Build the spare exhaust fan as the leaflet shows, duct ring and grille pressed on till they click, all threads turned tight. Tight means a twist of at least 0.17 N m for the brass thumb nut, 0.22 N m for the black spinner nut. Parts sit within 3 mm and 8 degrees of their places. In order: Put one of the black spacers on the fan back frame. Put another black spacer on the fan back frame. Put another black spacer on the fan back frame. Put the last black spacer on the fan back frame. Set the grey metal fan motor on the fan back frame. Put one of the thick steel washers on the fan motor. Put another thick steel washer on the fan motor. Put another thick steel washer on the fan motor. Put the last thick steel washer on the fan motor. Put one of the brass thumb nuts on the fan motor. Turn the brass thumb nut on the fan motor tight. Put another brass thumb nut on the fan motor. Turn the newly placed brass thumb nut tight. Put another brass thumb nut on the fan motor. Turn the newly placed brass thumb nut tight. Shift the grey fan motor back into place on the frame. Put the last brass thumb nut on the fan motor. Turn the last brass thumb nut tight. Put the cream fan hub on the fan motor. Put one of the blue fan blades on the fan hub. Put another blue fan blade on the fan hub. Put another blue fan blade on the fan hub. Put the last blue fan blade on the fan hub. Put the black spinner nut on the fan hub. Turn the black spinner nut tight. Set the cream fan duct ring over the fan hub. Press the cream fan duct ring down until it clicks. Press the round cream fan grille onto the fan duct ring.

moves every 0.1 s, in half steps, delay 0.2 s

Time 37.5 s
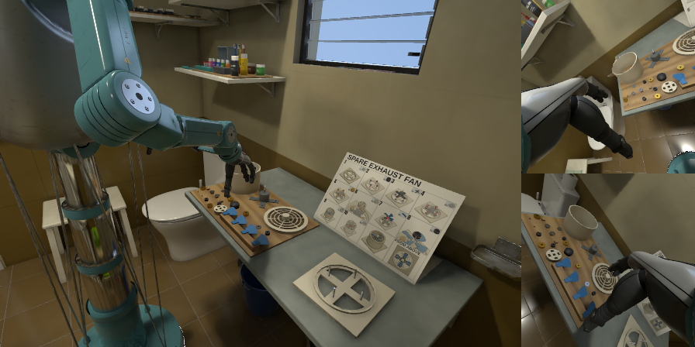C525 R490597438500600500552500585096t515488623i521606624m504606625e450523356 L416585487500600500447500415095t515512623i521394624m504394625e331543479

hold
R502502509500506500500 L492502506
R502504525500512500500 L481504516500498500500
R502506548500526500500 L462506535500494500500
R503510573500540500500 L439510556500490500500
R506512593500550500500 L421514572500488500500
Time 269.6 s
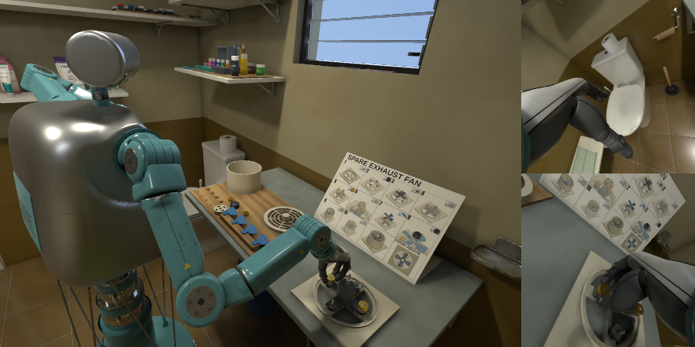C525 R559644392499600499588501548023t513528624i524566625m506565624e478614348 L369616558500600500472500404095t515512623i521394624m504394625e301533512

R502498501502398501500
R500498500502398501500t502504500i500496500m500497501
R500498500502398501500t502501500e573458536
R502498501501442498500t501502499i500501500m500501500
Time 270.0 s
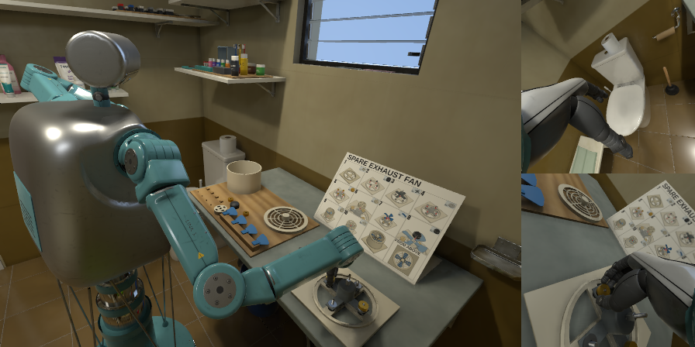C525 R559644393500600499532501595023t514527624i524566625m506565624e488603343 L369616558500600500472500404095t515512623i521394624m504394625e301533512

R502500501500520500500t500506498i500501499m500500499
R498502499499580502500t501511497i500499499m500498498
R498500499500600500500t501513497i499496499m500496498
R499498502501604498500t502512497
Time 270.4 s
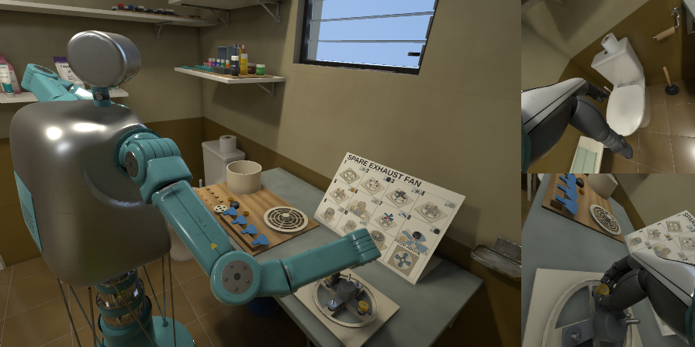C525 R560644392500600500515500599020t514529624i524565624m506564625e495599346 L370616558500600500472500404095t515512623i521394624m504394625e301533512

R499498502501604498500e441546503
R499498502501604498500i500496499
R501498502501602498500
R501498502501602498500t502505499i500498500m500498500
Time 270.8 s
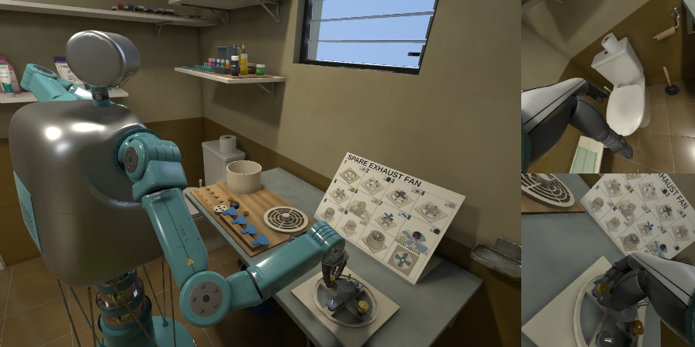C525 R559644392500600499578501563017t513531623i523564625m507563624e482607342 L369616558500600500472500404095t515512623i521394624m504394625e301533512

R501498502501604498500t500499500i499500500m500499500
R501498502501584498500i499501500m500501500
R501498502501544498500t500499500i500501500
R502498501i500501500
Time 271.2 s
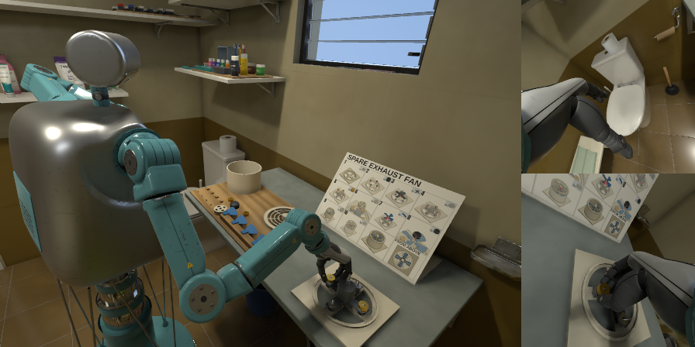C525 R559644392500600500600500496019t513530624i523564625m507563624e477617352 L369616558500600500472500404095t515512623i521394624m504394625e301533512

hold
Ri500499500
Rt502502500
hold
Rt502503499
hold
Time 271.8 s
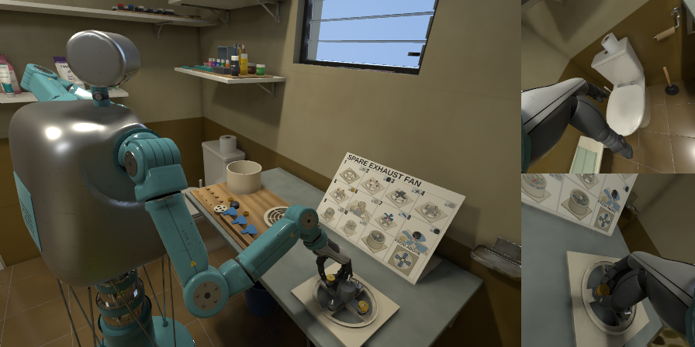C525 R560644392500600500599500485021t513528624i523564625m507564624e478619357 L369616558500600500472500404095t515512623i521394624m504394625e301533512

Rt502503499
Rm500501500
hold
Rt502504499
R502500499500494500500
R502500499499460502500
R502500501499422502500
R501500498500402500500t502505499m500499500
R501500498501396498500t500505499e514448440
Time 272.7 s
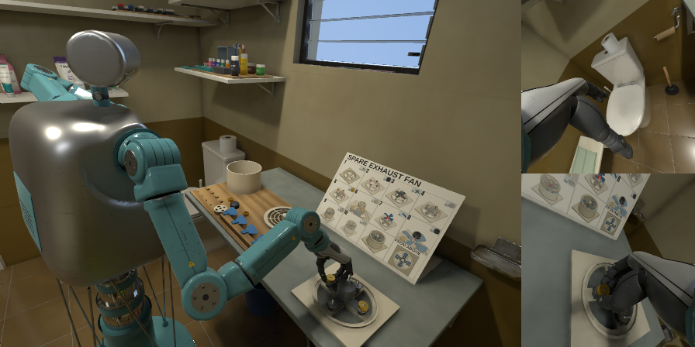C525 R560644392499600500600501504021t514529623i523564625m507565624e478618354 L369617558500600500472500404095t515512623i521394624m504394625e301533512

R500498500502396501500
R502498501502398501500
R502498499502398501500t498503500e555454496
R502498501502398501500t499499501i501499501m500502501
